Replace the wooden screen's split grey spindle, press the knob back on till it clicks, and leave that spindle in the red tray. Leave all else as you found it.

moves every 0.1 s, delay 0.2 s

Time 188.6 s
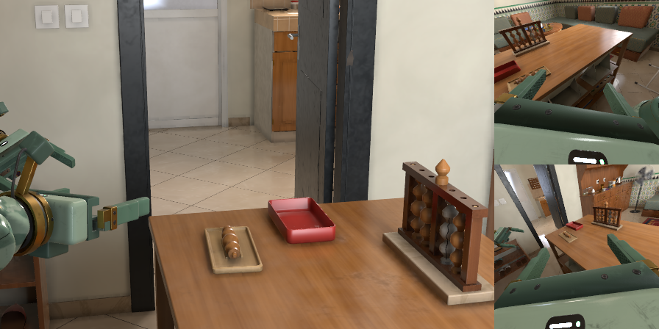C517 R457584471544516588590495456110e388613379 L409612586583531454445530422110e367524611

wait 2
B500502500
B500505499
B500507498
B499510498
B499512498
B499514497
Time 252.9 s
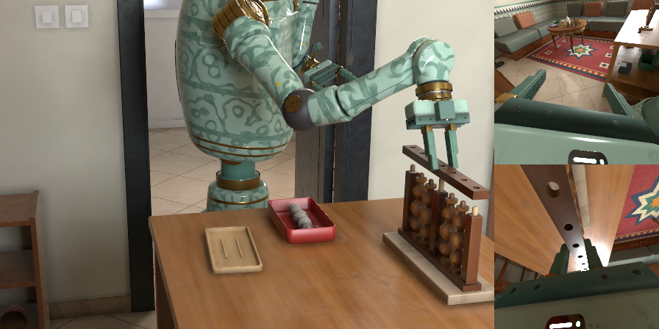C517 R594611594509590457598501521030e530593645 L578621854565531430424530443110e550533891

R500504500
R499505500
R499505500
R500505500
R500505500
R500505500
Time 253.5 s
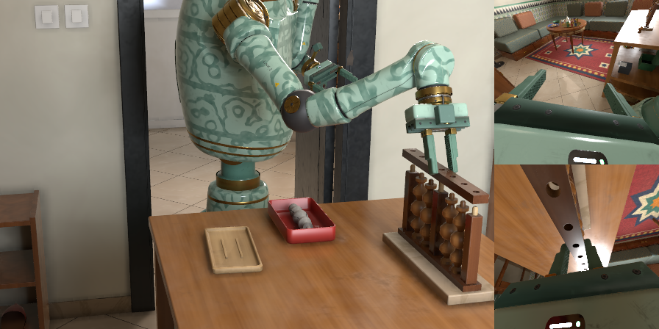C517 R594613594509590457598500521030e530594645 L578621854565531430424530443110e550533891

R499505500
R499505501
R500504501
R500504500
R500505500
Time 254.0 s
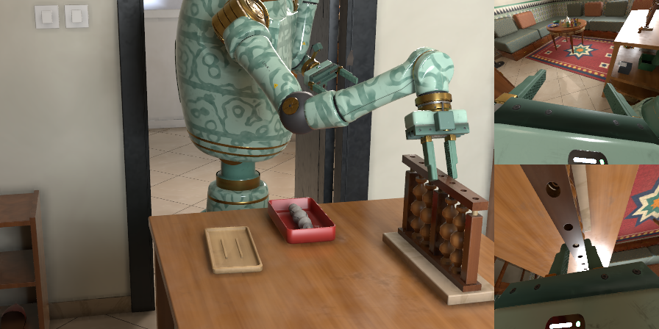C517 R594616594509590457598501521030e529595645 L578621854565531430424530443110e550533891

R499505500
R499505500
R500504500
R500504500
hold
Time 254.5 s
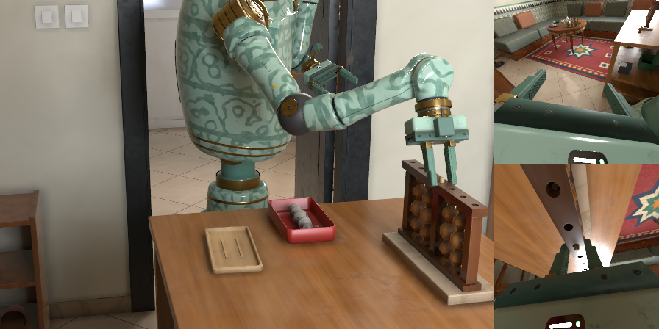C517 R594619594509590457598500521030e528595646 L578621854565531430424530443110e550533891

hold
R500500500500500500500
hold
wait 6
R500499500500500500520
R500500500
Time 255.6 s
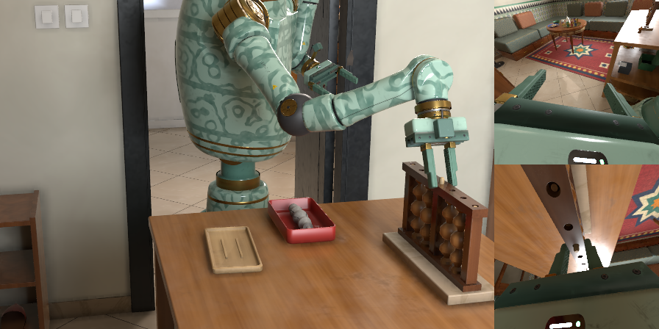C517 R594619594509589456598500521030e528595646 L578621854565531430424530443110e550533891

hold
hold
R499499500
R499495500
R499488500500500501500
R501482503498495502500
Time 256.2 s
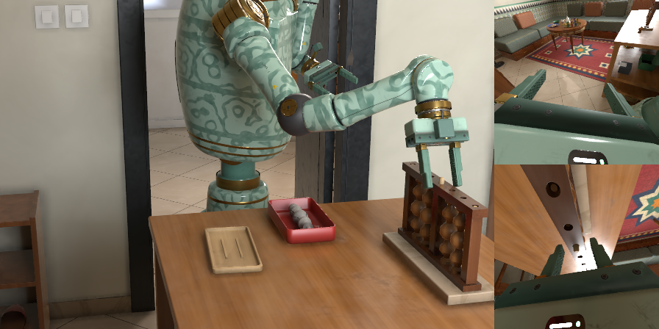C517 R594619594509590456598500521050e528595646 L578621854565531430424530443110e550533891

R504478507494488505500
R506480510490481507500
R508487513487475509500
R509493515486472511500
R509496517487471512500
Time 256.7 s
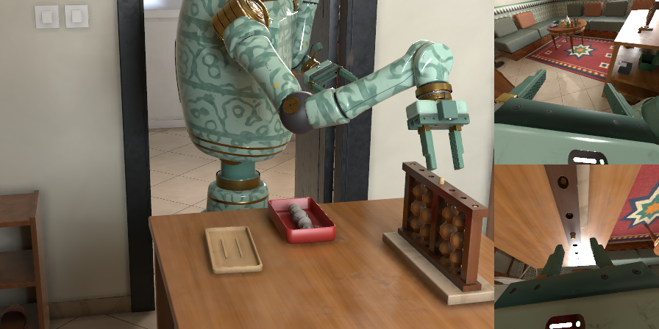C517 R596610597512585449590512541050e527595645 L578621854565531430424530443110e550533891

R509498519488471513500
R509502522489471514510
R510506524490472515500e493497494
R510509525492472517500
R510512524495472519500
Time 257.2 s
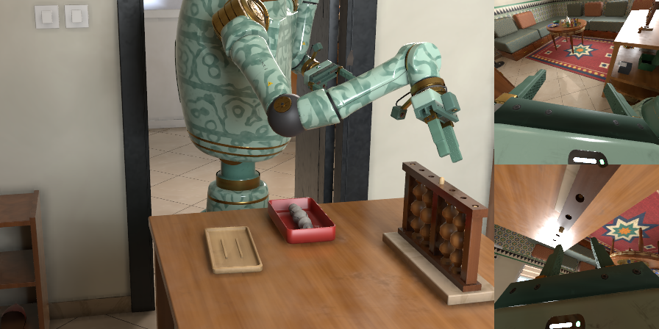C517 R602609608524575439549544575060e521595642 L578621854565531430424530443110e550533891

R511515523498473520500
R510521524505475519500
R506527529514478517500
R498529533521480515500
R490528534524481514500
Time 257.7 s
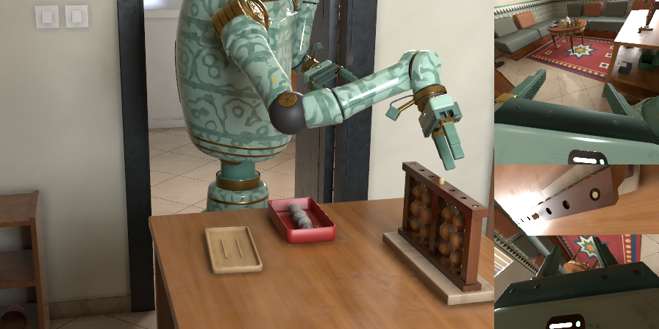C517 R607618622525584451489552585060e525594643 L578621854565531430424530443110e550533891

R486524531520479514500
R486517526512474514500
R487512521504470513500
R488509517499468511500
R488509515495468509500
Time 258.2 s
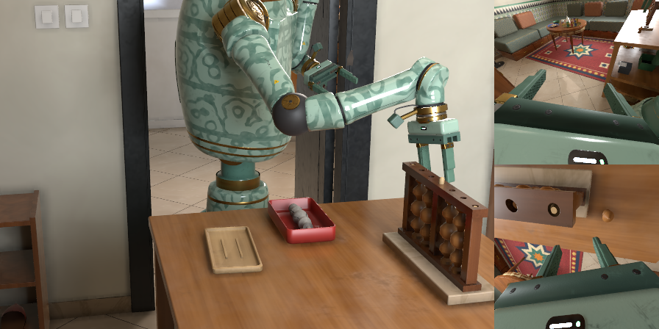C517 R602631638511599488442516580060e525595643 L578621854565531430424530443110e550533891

R488510513492468508500
R489512513489470509500
R490514513486471509500e498510508
R491514514484473509500e498512510
R491513514484475509500e499511509
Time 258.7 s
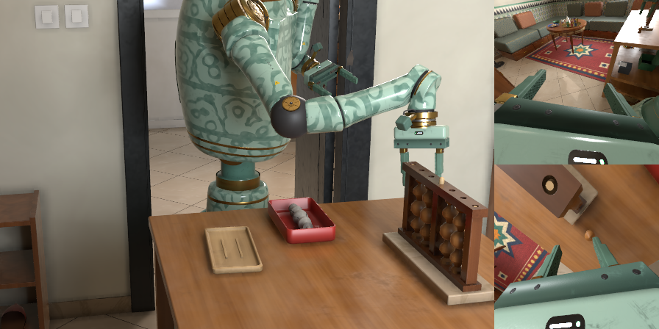C517 R595637646503597477405510530060e524598645 L578621854565531430424530443110e550533891

R493511512486480507500
R496507508490487504500
R498504504495493503500
hold
hold
